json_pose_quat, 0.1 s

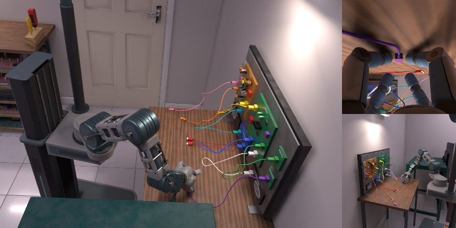R 545 -49 31, 21 70 -68, -53 67 52, 41, tips 0 -29 157, 30 0 157, 0 30 157, -31 0 158. Base. Camera 528 -918 1068, -9 78 -62, 98 18 9
{"arm": {"position": [0.545, -0.049, 0.031], "rotation": [0.205, -0.218, 0.890, 0.345], "gripper": 0.041, "thumb": [0.000, -0.029, 0.157], "index": [0.030, 0.000, 0.157], "middle": [0.000, 0.030, 0.157], "ring": [-0.031, 0.000, 0.158]}, "base": [0.000, 0.000, 0.000]}

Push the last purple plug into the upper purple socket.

{"arm": {"position": [0.546, -0.049, 0.029], "rotation": [0.205, -0.218, 0.890, 0.344], "gripper": 0.012, "thumb": [0.000, -0.015, 0.151], "index": [0.009, 0.000, 0.148], "middle": [0.000, 0.009, 0.148], "ring": [-0.009, 0.000, 0.148]}}
